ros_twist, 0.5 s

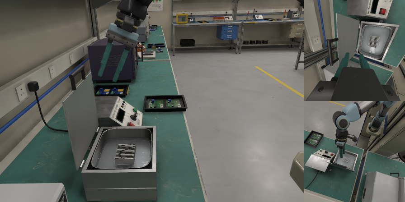R 707 -361 1209, 41 12 -90, -91 -2 -42, 32. Camera 566 254 1395, 3 -91 -40, -100 -1 -3

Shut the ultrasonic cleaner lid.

twist: {linear: {x: 0.086, y: -0.001, z: 0.107}, angular: {x: 0.07, y: -0.30, z: 0.03}}
gripper: {position: 0.032}
